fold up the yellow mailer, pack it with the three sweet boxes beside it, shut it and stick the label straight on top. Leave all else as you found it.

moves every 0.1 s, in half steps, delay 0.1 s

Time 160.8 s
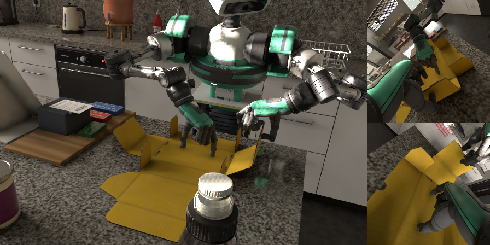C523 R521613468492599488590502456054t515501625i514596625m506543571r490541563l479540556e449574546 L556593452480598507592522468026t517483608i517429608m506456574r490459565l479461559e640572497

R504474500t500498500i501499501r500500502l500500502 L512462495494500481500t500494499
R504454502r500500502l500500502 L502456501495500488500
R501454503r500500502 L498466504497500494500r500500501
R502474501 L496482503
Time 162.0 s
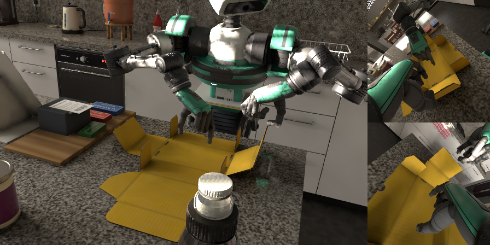C523 R517602469492599491591504458050t515503624i515592626m506543574r490541566l479539559e449569546 L558584451492600503594509467018t517477606i517430608m506456574r490459566l478461560e637566495

R432472514509490491500t500511500i500490500 L452504518497500496500
R431470516511492492500t500510500i500490500 L441504523498500495500
R430474518510492494500t500510500i500490500 L433510524498500495500
R428474517506494497500t500509500i500489500e476486524 L433514524498500495500
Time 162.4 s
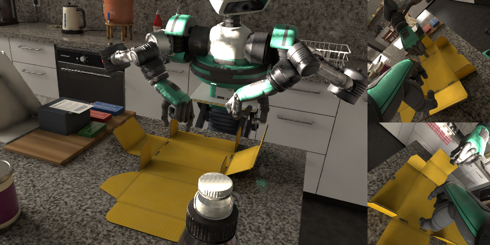C523 R503596472498600498594501465030t515516625i515579626m506543574r490541566l479539559e444568551 L548585455495600502594505467018t517477606i517430608m506456574r490459566l478461560e633566492

R429480519504496497500t500507500i500493500e475490530 L436524523498500495500
R431482525t500502500i500495500e476494533 L441534521
R431484525i500496499e475492534 L444540521498500499500
R431488525t501506499i501491498m500500499r500500499l500500499 L449546521497500496500
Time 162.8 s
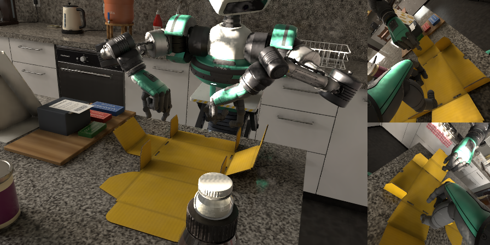C523 R487592476500600499594499467018t515523625i515570626m506543574r490541566l479539559e439566557 L534591460499600501594502467018t517477606i517430608m506456574r490459566l478461560e625567489

R433492524t500501500i500499500m500500501r500499500l501500500 L458550516
R436496523501500498500m500500501 L469550511e487512500
R443506522500500496500r500500501l500500501 L484552505
R451510517498500495500 L497546501
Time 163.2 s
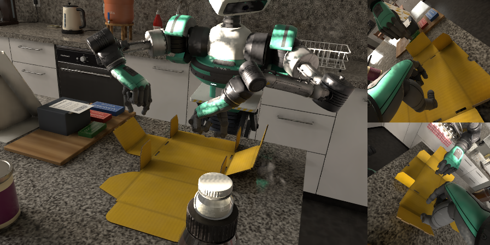C523 R473590481501600499594498467016t515525624i515568626m506543575r490540566l479539559e434566564 L526602463500600500594500467018t517477606i517430608m506456574r490459566l478461560e620571489

R464512513498500495500 L502538501
R475510509 L502528501
R486506506 L500514500
R495502502500500500500 L500504500
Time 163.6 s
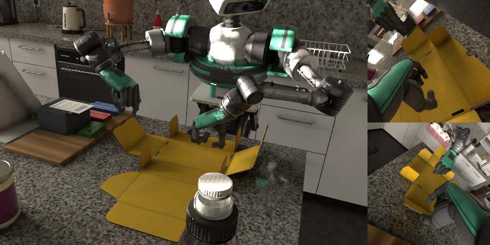C523 R466593484505600498594495467017t515524625i515569626m506543575r490540566l478539560e432567569 L526609463500600500594500467018t517477606i517430608m506456574r490459566l478461560e620574489

hold
hold
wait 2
R502516501 L500516500
R502532501501500503500 L500530500
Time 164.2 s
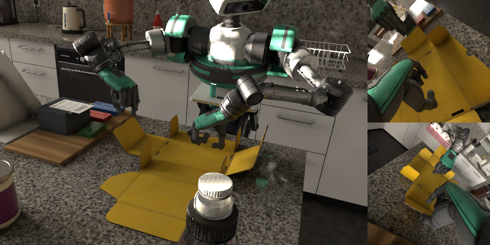C523 R465593484505600498594495467017t515524625i515569626m506543575r490540566l478539560e432567570 L526609463500600500594500467018t517477606i517430608m506456574r490459566l478461560e620574490

R503540499502500505500 L500536500
R504540497502500505500 L500532500
R505536498503500504500 L500528500
R511526497501500503500 L500524500
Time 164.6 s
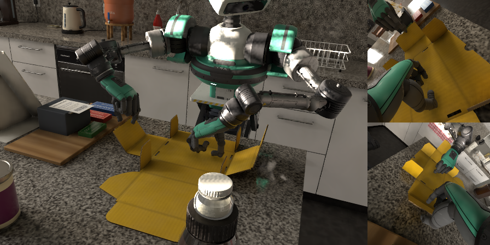C523 R466601484502600499594498467017t515524625i515569626m506543575r490540566l478539560e432570570 L526616463500600500594500467018t517477606i517430608m506456574r490459566l478461560e620577490

R517514493501500503500 L502526501
R523506491 L502532501t500499501
R524500488e503494490 L502534501t500500501
R525500486 Lt500498501i500502501m500500499r500500499l501500499
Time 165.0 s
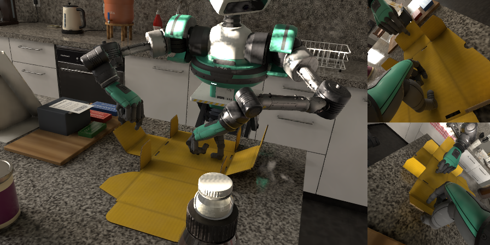C523 R469604483500600500594500467017t515524625i515569626m506543575r490540566l478539560e434571568 L526618463499600499595501467018t517477605i517430606m506456574r490459566l478461560e620578491

R523498487t500501500 L502532501502502496500t500495500i500505500m500500497r500500497l501500497
R519500490 Lt501493500i501507500
R511500492 Lm500500497r500500497
Lm500500497r500500497l500500498
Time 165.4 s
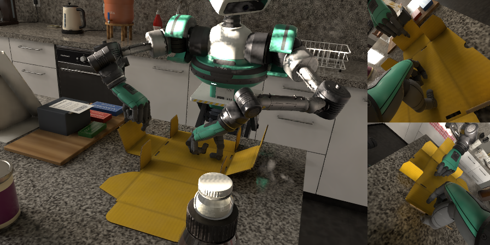C523 R474604481500600500594500467017t515524625i515569626m506543575r490540566l478539560e434570566 L525618463499600499594501467015t517475604i518432605m506456572r490460564l479460557e620578491

Lt500497501i500503501m500500497l500500498
Lt501499502i500501502m500500497r500500497l500500498
Lt501501502i500500502m500500497r500500497l501499498
Rt499502499 Lt500502503m500500497l500499498
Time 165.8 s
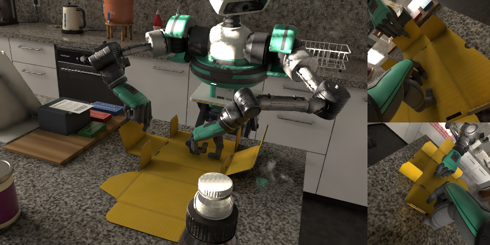C523 R475604481500600500594500467017t515524625i515569626m506543575r490540566l478539560e435570566 L525618463499600500594501467012t517471603i518433604m506456568r490460561l479460555e620578491

R500502496 Lt500503503i499499503m500500499r500499499
R501502494 Lm500500501r500499501l500500501
Lt500504503i499498503m500500503r500499502l500501502
Rt500501500 Lm500500503r500500503l500501503
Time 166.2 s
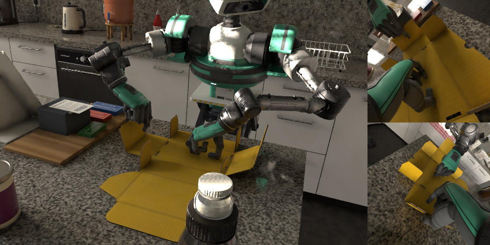C523 R475604481500600500594500467016t515525624i515569626m506543575r490540566l478539560e435570565 L525618463499600500594501467012t517471603i518433604m506456566r490459559l479459553e620578491

R500500496 Lm500500503r500500503
Lm500500503l501500502
R503500495t500499500i500494499 Lr500500502
R508500493 Lm500500502l500500502
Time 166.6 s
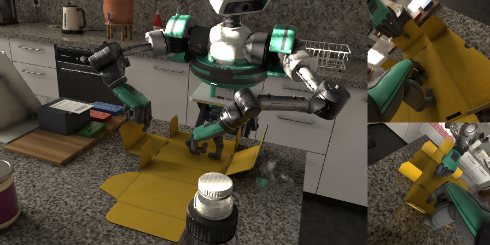C523 R475604481500600500594500467016t515525624i515569626m506543575r490540566l478539560e435570565 L525618463499600500594501467012t517471603i518433604m506456570r490459563l478460556e620578491

R511500492i500494500 Lt500505503
R510502494i500496500 Lm500500501r500501501
R509502496i500496500
R507502495i500495500 Li499497503m500500501
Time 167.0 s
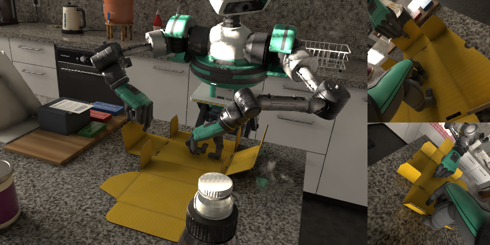C523 R477604480500600500594500467015t515523624i516562625m506543575r490540566l478539560e435570564 L525618463499600500594501467012t517472603i518433604m506456572r490459564l478460558e620578491

Rt500501500i500496500 Lt500504503
R503500495i501496500 Li499498503
Ri501495500
R502502496 Lm500500499
